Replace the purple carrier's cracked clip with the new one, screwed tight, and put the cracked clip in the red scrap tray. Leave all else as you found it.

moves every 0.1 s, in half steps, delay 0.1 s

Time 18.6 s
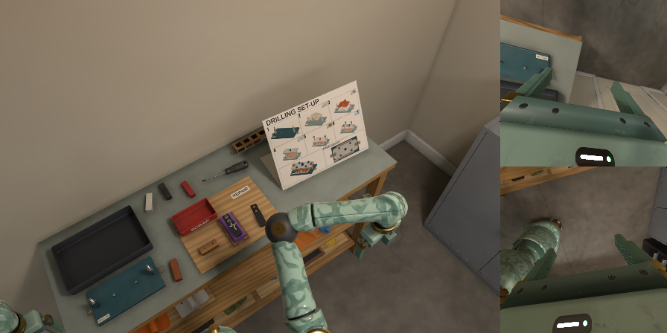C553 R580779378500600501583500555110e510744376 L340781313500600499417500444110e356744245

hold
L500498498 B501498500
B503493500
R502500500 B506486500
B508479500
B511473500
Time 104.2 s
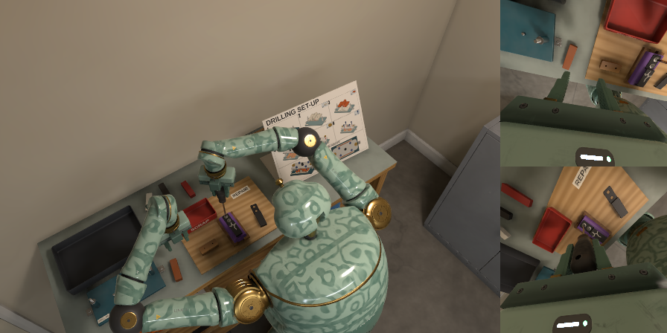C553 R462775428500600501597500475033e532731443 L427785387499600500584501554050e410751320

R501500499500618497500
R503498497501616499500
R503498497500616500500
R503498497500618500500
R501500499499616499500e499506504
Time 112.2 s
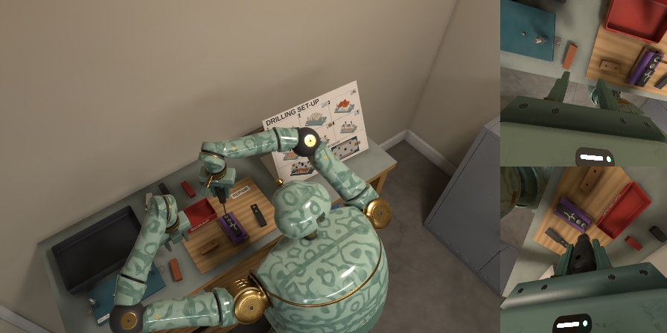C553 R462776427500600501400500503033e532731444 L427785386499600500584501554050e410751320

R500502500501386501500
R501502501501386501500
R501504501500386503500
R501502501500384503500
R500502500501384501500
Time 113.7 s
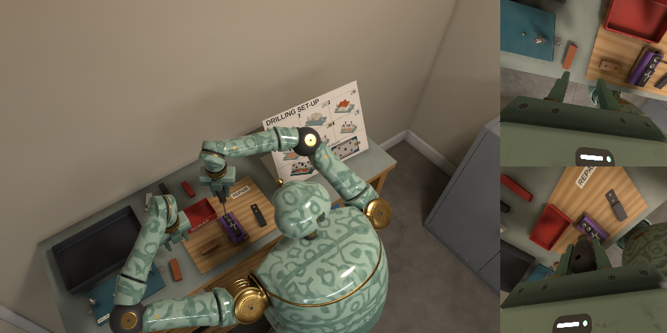C553 R462776428500600501600500505033e532731444 L428785387499600500584501554050e410751320

hold
hold
hold
R501496499 L500500500500500500471
R501488499 L501500501
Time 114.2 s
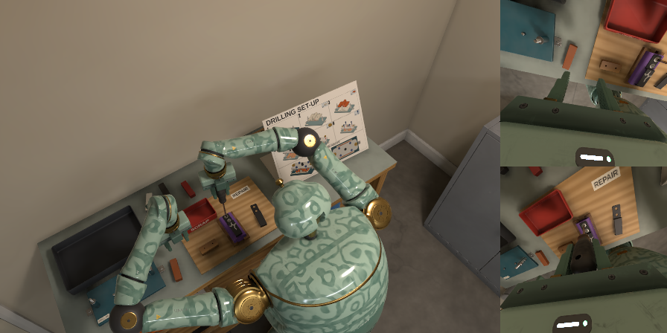C553 R462776428500600501594500533033e531731443 L428785387499600500584501554050e410751320

R501476499 L511502511
R504466501 L524506524
R511458511 L542516546
R521456524 L559522566
R542468549 L568526579
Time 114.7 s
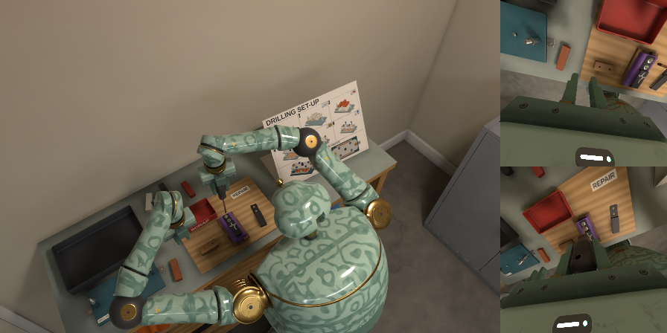C553 R463769429500600500594500534033e533728441 L432787392499600500584501554021e409749326

R561484572501500501500 L574528584501502499500
R571492582 L575528586
R572492583 L574528584e523490606
R571494579 L565526576
R568496576 L556528563
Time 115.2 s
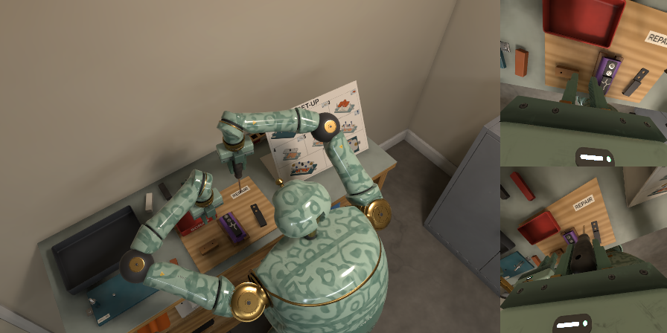C553 R479764448499600500594501534033e549725453 L452795415499600499584501554021e412746355

R557496564 L538536544
R545496552 L522540526
R529496533 L510532510
R517496517 L503522503
R508496506 L500512500
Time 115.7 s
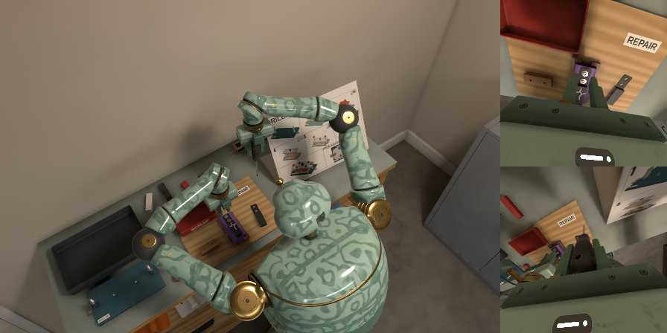C553 R493764464500600500594500534033e563725461 L461804426500600500584501554021e416749369

hold
hold
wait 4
L499498499
hold
hold
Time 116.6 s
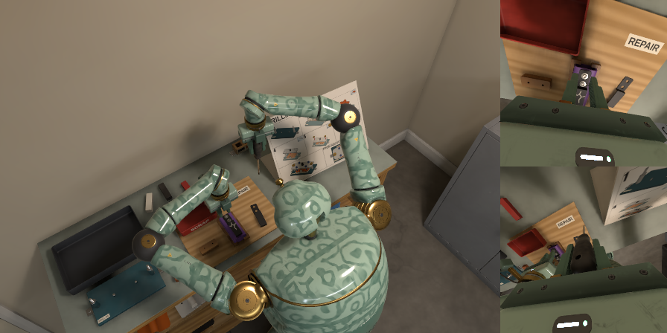C553 R494763465500600500594500534033e564725461 L461806426500600500584500554021e415750369

hold
L501502499
L503506500
L503510500
L504510499
L504510499
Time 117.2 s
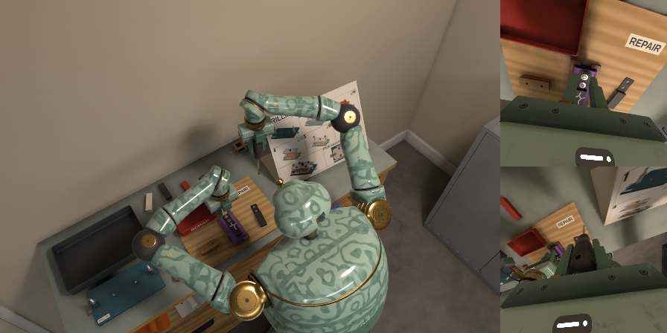C553 R494763465500600500594500534033e564725461 L461808426500600500584500554021e415751370

L503510500
L501510499
L501508499
L503508500
L503508500
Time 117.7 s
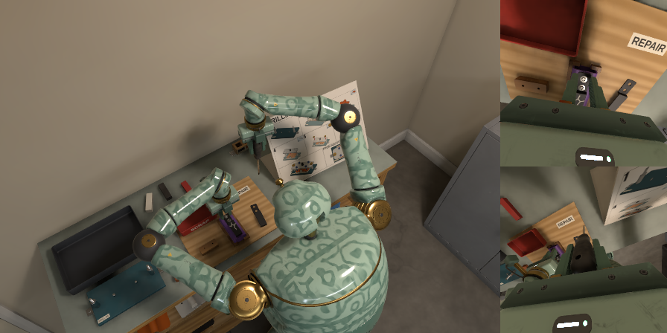C553 R494763465500600500594500534033e564725461 L462811426500600500584500554021e415752370

L501508499
L501506499
L501506499
L500506500
L501498499
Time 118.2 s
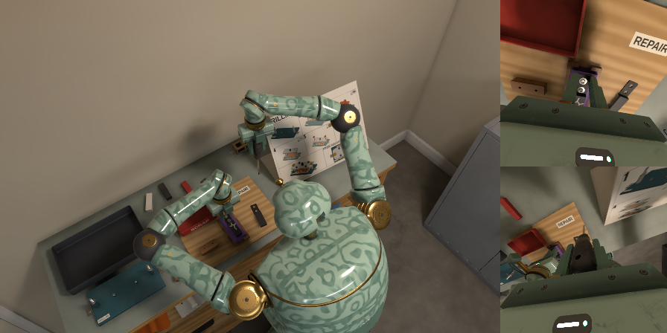C553 R494763465500600500594500534033e564725461 L462813426500600500584500554021e415754371

hold
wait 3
L500500500
hold
L500496500
L499492501
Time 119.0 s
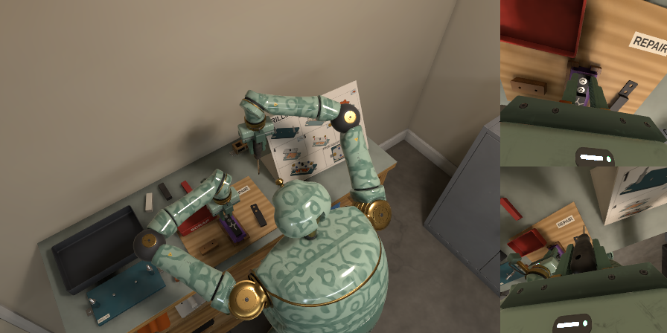C553 R494763465500600500594500534033e564725461 L462812426500600500584500554021e415754371

L499494501
L500500500
hold
hold
hold
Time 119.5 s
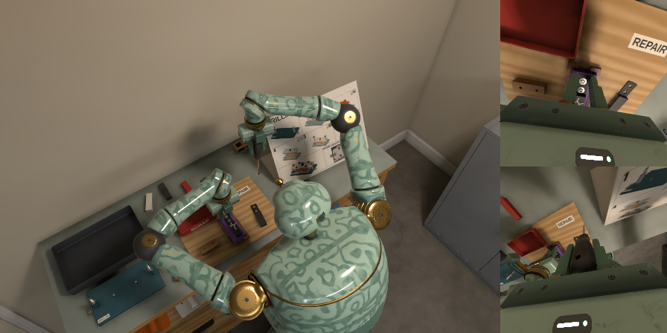C553 R494763465500600500594500534033e564725461 L462812426500600500584500554021e415753371

L501500499501500501495
hold
L500498500500500500495
hold
L501498499500500500496
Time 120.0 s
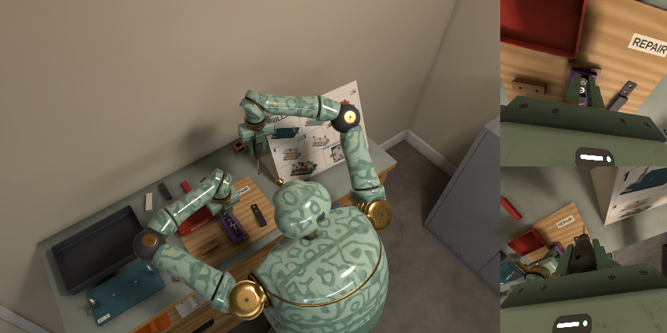C553 R494763465500600500594500534033e564725461 L462812426499600500584500554013e415753371

hold
L501500499500500500496
hold
L499498499
L499492499
L501490499
L501490499
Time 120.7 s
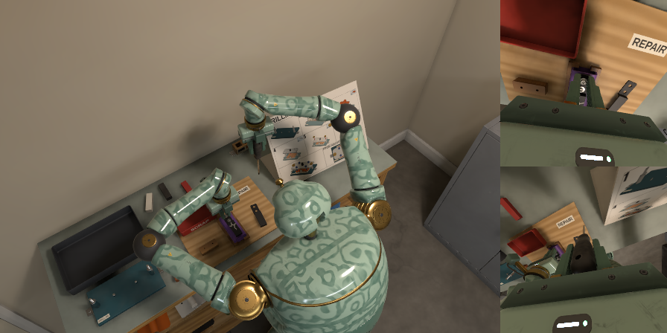C553 R494763465500600500594500534033e564725461 L461811426500600500584500554013e415753371

L501492499
hold
hold
hold
L500484497
L496472490
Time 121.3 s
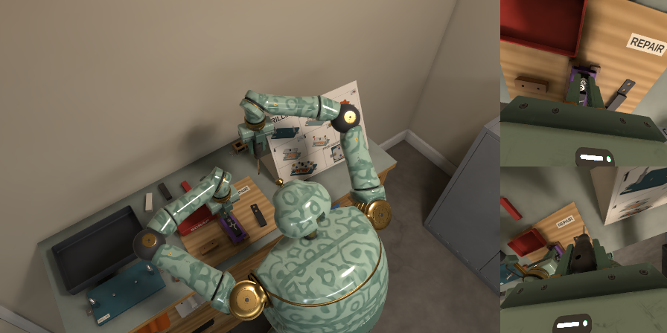C553 R494763465500600500594500534033e564725461 L462810426499600500584500554013e415752371

L481478466
L464490440
L454496424
L452498422
L453498420
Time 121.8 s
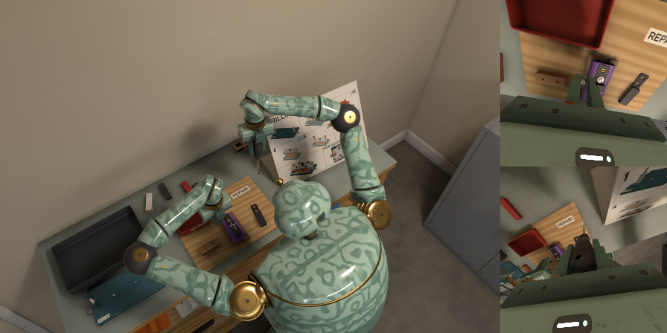C553 R494763465500600500594500534033e564725461 L455806415500600501584500554013e410751357

L454500424
L461508437
L474516453
L486520474
L494520491
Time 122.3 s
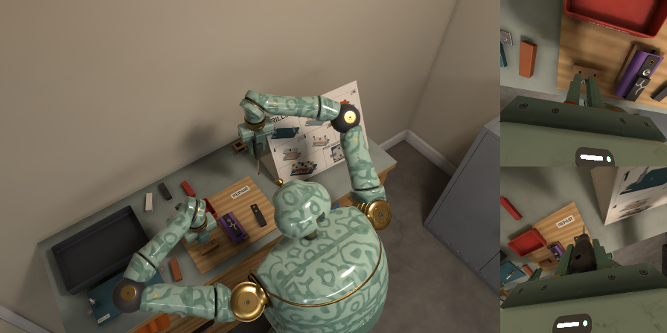C553 R494763465500600500594500534033e564725461 L444808397500600501584500554013e406756335

L500512497
hold
hold
hold
hold
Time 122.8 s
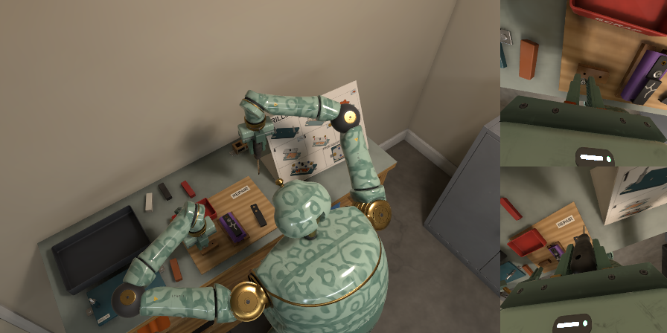C553 R494763465500600500594500534033e564725461 L443810396500600500584500554013e406758334

L500502500
L500506503
L499508504
L499508504
L500508503
L501508501
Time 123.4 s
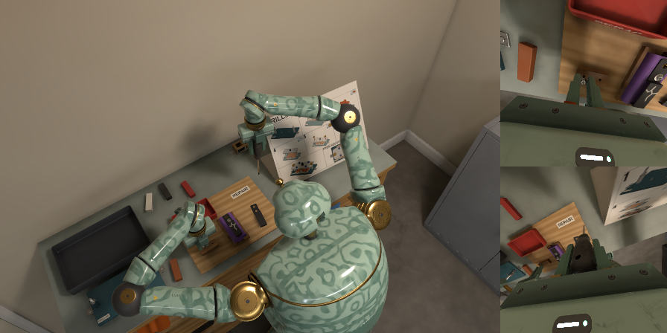C553 R494763465500600500594500534033e564725461 L442812397500600500584500554013e406759334

L501508501
L501508501
L500508500
L501498499
hold
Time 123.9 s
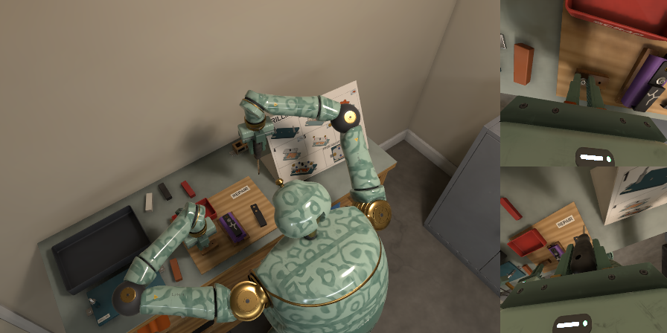C553 R494763465500600500594500534033e564725461 L443814397499600500584500554013e406759335

L500500500
hold
hold
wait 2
L500496497
L500494497
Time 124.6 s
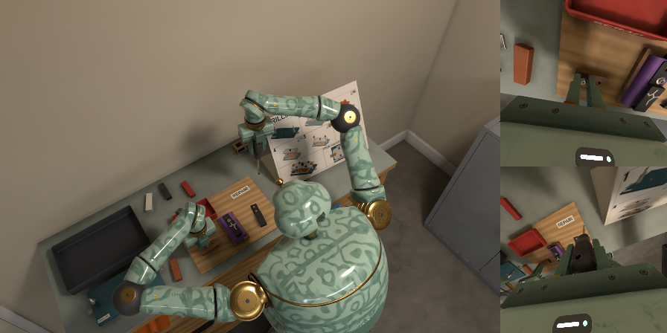C553 R494763465500600500594500534033e564725461 L443814397500600500584500554013e406759335

hold
L500502500
L501506501
L501506499
L501498499
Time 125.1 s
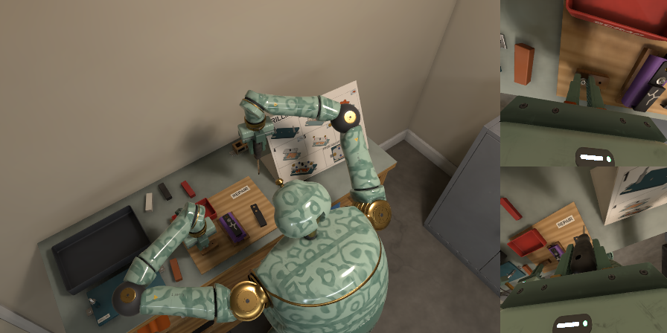C553 R494763465500600500594500534033e564725461 L442814397500600500584500554013e406759335

hold
hold
hold
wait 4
L501496499
L501500499
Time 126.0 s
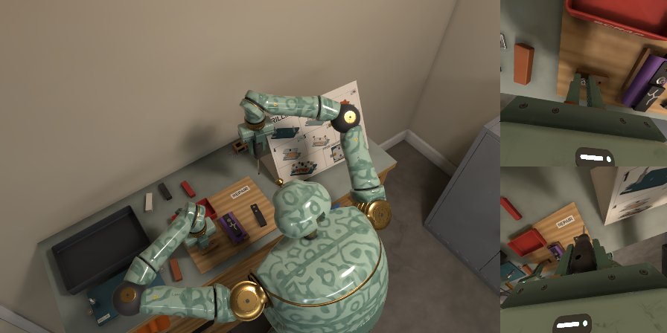C553 R494763465500600500594500534033e564725461 L443814397500600500584500554013e406759335

L501506499
L501508499
L501508499
hold
hold
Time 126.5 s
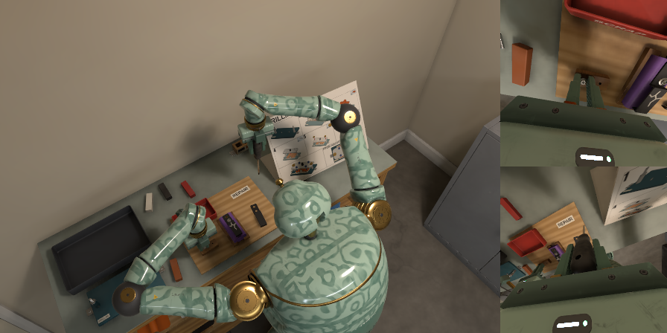C553 R494763465500600500594500534033e564725461 L443816397500600500584500554013e405760335

L499500499500500500510
L499500499500500500508
hold
hold
hold
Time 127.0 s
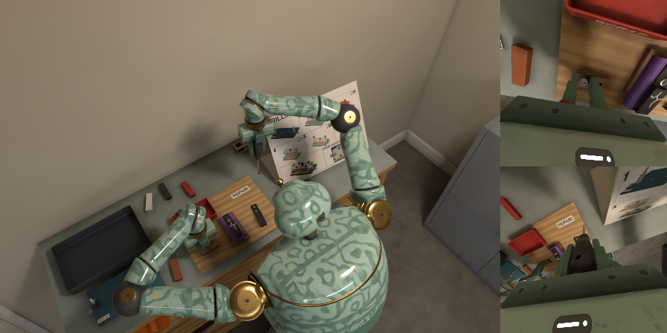C553 R494763465500600500594500534033e564725461 L442816397500600500584500554021e405760335

hold
L501498499
L501488499
L503474500
L507464504
L511460511
L529472533
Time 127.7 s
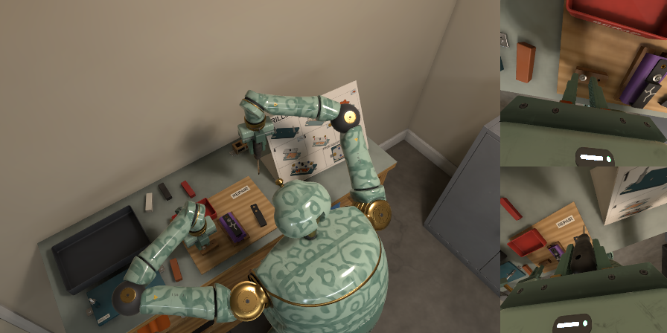C553 R494763465500600500594500534033e564725461 L443811397500600500584500554021e406758335

L550490557
L561500572
L564500574
L557500564
L547502554
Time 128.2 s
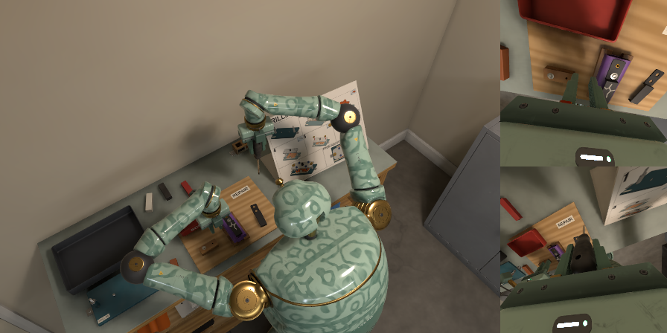C553 R494763465500600500594500534033e564725461 L456808413499600499584501554021e410753357

L532500539
L519500523
L511500509
hold
L500498500
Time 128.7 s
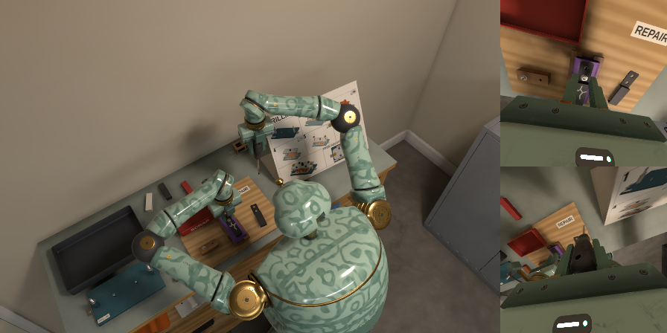C553 R494763465500600500594500534033e564725461 L464808422499600500584501554021e414753370

hold
hold
L503506497
L504512499
L503514500
L501514499
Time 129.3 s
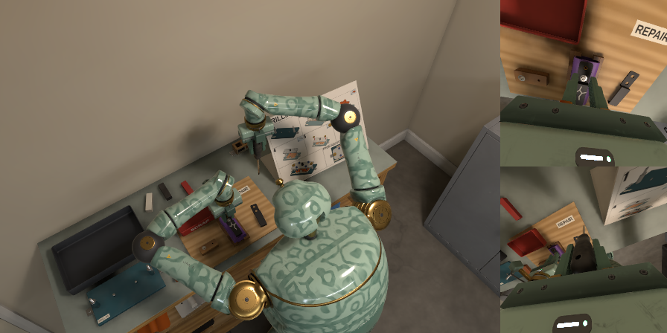C553 R494763465500600500594500534033e564725461 L464809422499600500584500554021e414754370

L503510497
L501506499
hold
hold
hold
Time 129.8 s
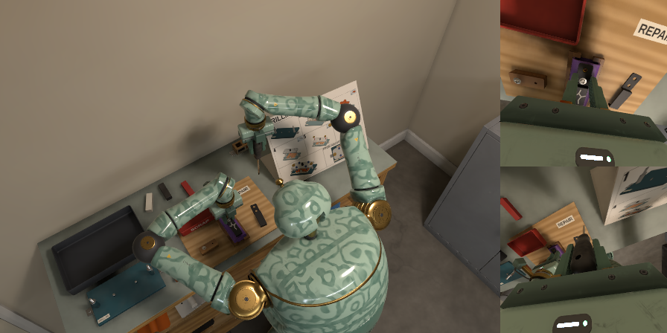C553 R494763465500600500594500534033e564725461 L464812422500600500584500554021e414755370

L500498497500500500495
hold
L501500499500500500495
Le501492499
L501500499500500500496
hold
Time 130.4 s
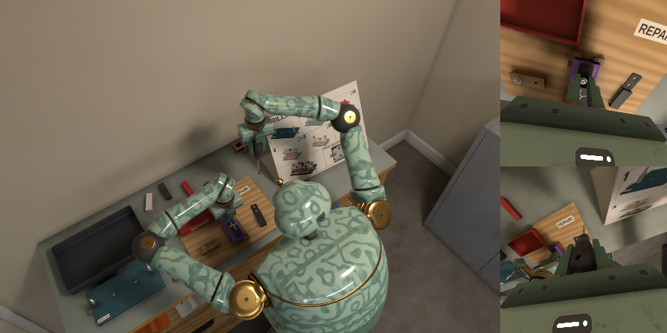C553 R494763465500600500594500534033e564725461 L464812422500600500584500554013e414754370

L500500500500500500496
hold
L501496499
L501492499
L500490500
L500490500
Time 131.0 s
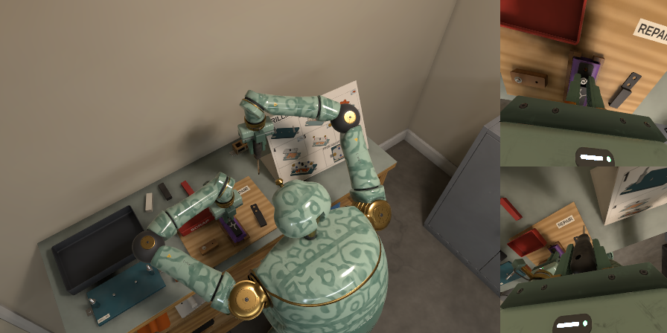C553 R494763465500600500594500534033e564725461 L464811422500600500584500554013e414754370

L501492499
hold
hold
hold
L499486496
L494474489
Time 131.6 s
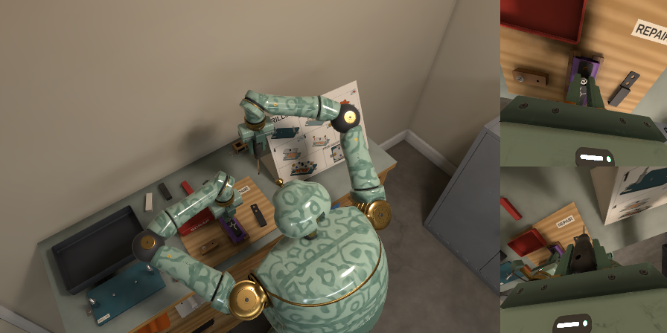C553 R494763465500600500594500534033e564725461 L465810422500600500584500554013e415753370

L479478464
L461490440
L451496427
L451500427
L461508437
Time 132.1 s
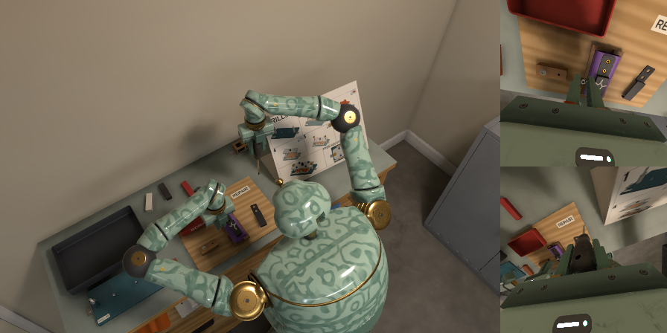C553 R494763465500600500594500534033e564725461 L457806411500600501584500554013e410752356

L471516453
L483520474
L494520491
L500512497
L501502499
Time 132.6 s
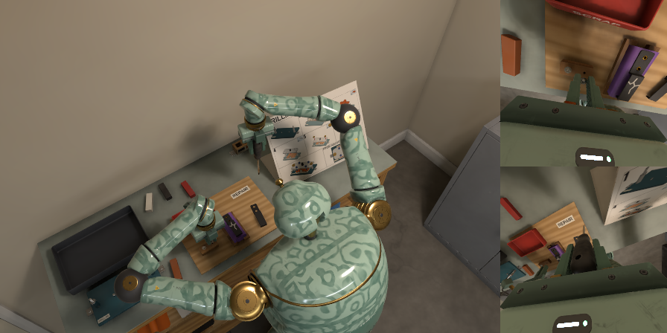C553 R494763465500600500594500534033e564725461 L450810400500600500584500554013e406756343

hold
hold
hold
L500502500
L500506503
L500508503
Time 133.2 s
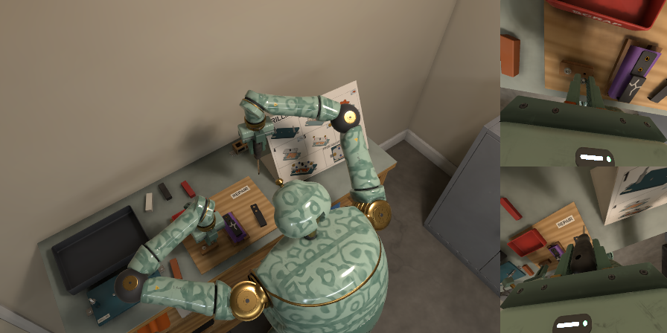C553 R494763465500600500594500534033e564725461 L450811400500600500584500554013e406757343

L500508503
L500508503
L499508501
L500508500
L500508500
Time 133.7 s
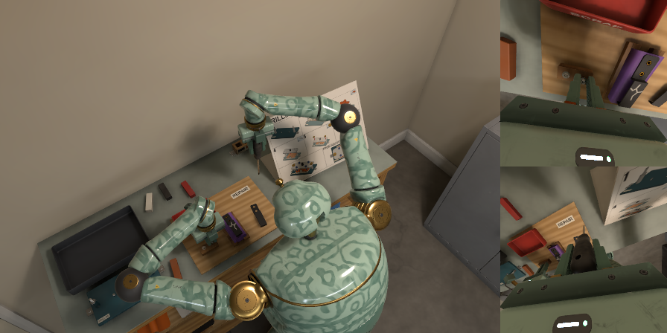C553 R494763465500600500594500534033e564725461 L450814401500600500584500554013e406758344

L501508499
L501508499
hold
hold
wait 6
L501498499500500500510
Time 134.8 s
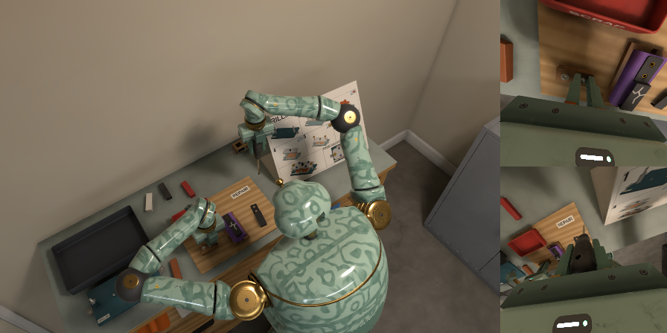C553 R494763465500600500594500534033e564725461 L450815401500600500584500554013e406759344

L500498500500500500508
L500500500
hold
hold
L501498499
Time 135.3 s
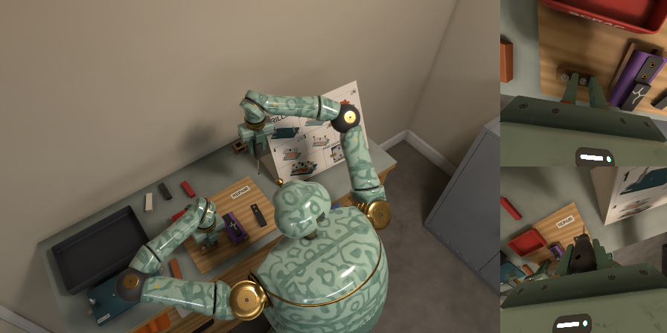C553 R494763465500600500594500534033e564725461 L450816401500600500584500554021e406759344

L501490499
L501478499
L506466503
L513462510
L529470527
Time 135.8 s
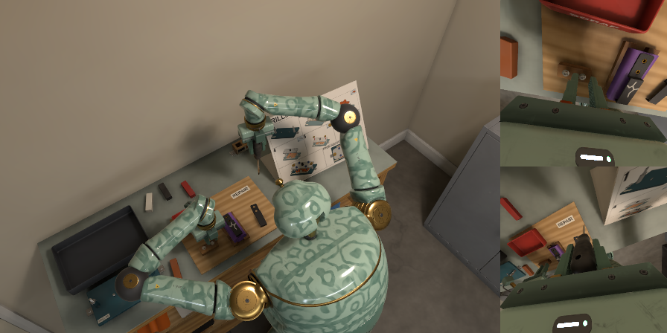C553 R494763465500600500594500534033e564725461 L450810402500600500584500554021e406757344

L552486550
L563498559
L559502555
L545500540
L529500524
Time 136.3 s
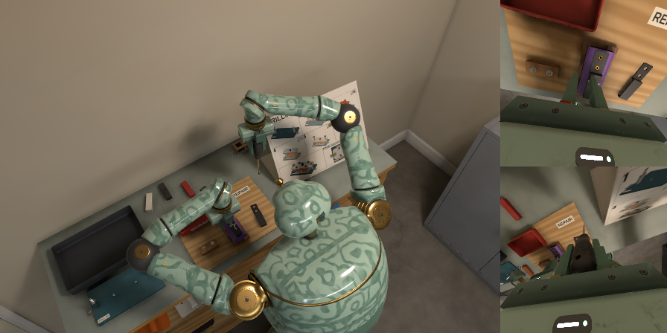C553 R494763465500600500594500534033e564725461 L464808415499600499584501554021e412753363

L515500513
hold
hold
hold
L501500499500500500519
